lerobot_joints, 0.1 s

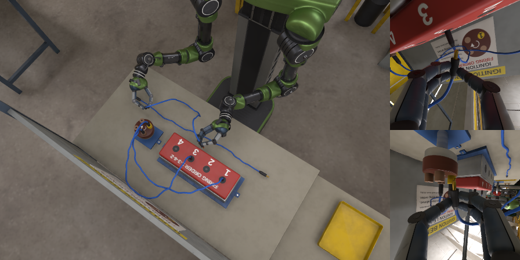R joints 30 -3 122 -127 56 24, 558 -268 1012, 58 73 -36, -81 56 -15, 9, tips 0 -13 143, 12 14 146, -12 12 146. L joints -31 -14 120 -97 -52 -30, 561 83 1045, 97 -24 -1, 22 87 43, 8, tips 0 11 144, 12 -15 146, -12 -14 146. Torso joints 586. Base. Camera 839 330 2313, -23 -23 -95, -57 82 -6
{"right_j1.pos": 30.5, "right_j2.pos": -3.0, "right_j3.pos": 121.7, "right_j4.pos": -127.5, "right_j5.pos": 56.3, "right_j6.pos": 24.2, "right_grip.pos": 7, "right_thumb_x.pos": 0.0, "right_thumb_y.pos": -12.7, "right_thumb_z.pos": 143.4, "right_index_x.pos": 11.5, "right_index_y.pos": 13.6, "right_index_z.pos": 145.7, "right_middle_x.pos": -11.5, "right_middle_y.pos": 12.3, "right_middle_z.pos": 145.9, "left_j1.pos": -30.6, "left_j2.pos": -13.6, "left_j3.pos": 120.3, "left_j4.pos": -97.2, "left_j5.pos": -51.7, "left_j6.pos": -29.6, "left_grip.pos": 6, "left_thumb_x.pos": 0.0, "left_thumb_y.pos": 10.5, "left_thumb_z.pos": 143.8, "left_index_x.pos": 11.5, "left_index_y.pos": -14.8, "left_index_z.pos": 145.7, "left_middle_x.pos": -11.5, "left_middle_y.pos": -14.3, "left_middle_z.pos": 146.2, "t1.pos": 586.0, "forward.pos": 0.0, "left.pos": 0.0, "turn_left.pos": 0.0}

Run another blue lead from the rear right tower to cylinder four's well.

{"right_j1.pos": 29.5, "right_j2.pos": -2.1, "right_j3.pos": 119.0, "right_j4.pos": -124.0, "right_j5.pos": 50.4, "right_j6.pos": 30.1, "right_grip.pos": 0, "right_thumb_x.pos": 0.0, "right_thumb_y.pos": 13.6, "right_thumb_z.pos": 129.2, "right_index_x.pos": 11.5, "right_index_y.pos": -10.9, "right_index_z.pos": 133.0, "right_middle_x.pos": -11.5, "right_middle_y.pos": -14.5, "right_middle_z.pos": 131.1, "left_j1.pos": -42.8, "left_j2.pos": -4.0, "left_j3.pos": 115.3, "left_j4.pos": -90.9, "left_j5.pos": -74.0, "left_j6.pos": -29.7, "left_grip.pos": 0, "left_thumb_x.pos": 0.0, "left_thumb_y.pos": -17.6, "left_thumb_z.pos": 126.8, "left_index_x.pos": 11.5, "left_index_y.pos": 9.9, "left_index_z.pos": 132.9, "left_middle_x.pos": -11.5, "left_middle_y.pos": 12.7, "left_middle_z.pos": 132.2, "t1.pos": 586.1, "forward.pos": 0.0, "left.pos": 0.0, "turn_left.pos": 0.0}
